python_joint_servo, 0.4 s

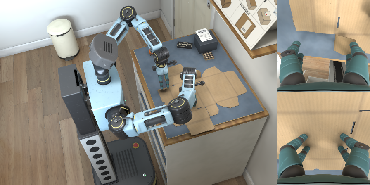R joints 106 15 -114 87 -73 72 -25, 478 -23 28, 0 0 -100, 2 -100 0, 80, tips 19 -48 131, 19 48 131, -19 48 130, -19 -48 131. L joints 119 40 -113 123 -76 84 -12, 371 143 82, 0 15 -99, 1 -99 -15, 112, tips 18 72 129, 19 -66 131, -19 -66 131, -19 72 129. Torso joints 622. Base. Camera 71 -973 1422, 9 61 -78, 96 -26 -10
right.servo_j([1.845, 0.254, -1.982, 1.511, -1.271, 1.258, -0.433])
right.gripper.move(0.080)
right.move_thumb(0.019, -0.048, 0.131)
right.move_index(0.019, 0.048, 0.131)
right.move_middle(-0.019, 0.048, 0.130)
right.move_ring(-0.019, -0.048, 0.131)
left.servo_j([2.068, 0.695, -1.973, 2.144, -1.319, 1.461, -0.215])
left.gripper.move(0.112)
left.move_thumb(0.018, 0.072, 0.129)
left.move_index(0.019, -0.066, 0.131)
left.move_middle(-0.019, -0.066, 0.131)
left.move_ring(-0.019, 0.072, 0.129)
torso.move(0.622)
base.move(0.000, 0.000, 0.000)

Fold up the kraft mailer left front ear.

right.servo_j([1.829, 0.254, -1.991, 1.509, -1.278, 1.242, -0.436])
right.gripper.move(0.065)
right.move_thumb(0.019, -0.046, 0.132)
right.move_index(0.019, 0.045, 0.132)
right.move_middle(-0.019, 0.046, 0.132)
right.move_ring(-0.019, -0.046, 0.132)
left.servo_j([1.972, 0.584, -2.006, 2.104, -1.400, 1.378, -0.137])
left.move_thumb(0.019, 0.065, 0.131)
left.move_ring(-0.019, 0.065, 0.131)
